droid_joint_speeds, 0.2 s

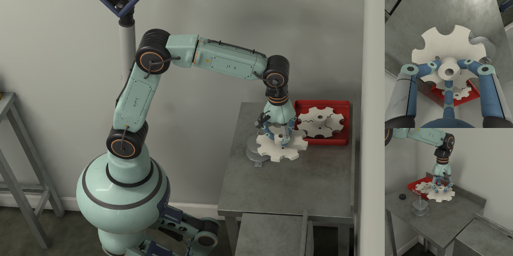R joints -2 10 89 -1 70 -111, 469 10 138, 0 -1 -100, -39 92 -1, 35, tips 0 -25 145, 22 13 146, -22 13 145. Torso joints 151. Camera 685 -1325 1425, -26 70 -66, 96 21 -16

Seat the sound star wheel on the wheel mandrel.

[-0.32, -0.41, 0.56, -0.07, -0.15, 0.79, 0.86, 0.000, 0.000, 0.000, 0.000, 0.000, 0.000, 0.000, 0.000, 0.000, 0.000]
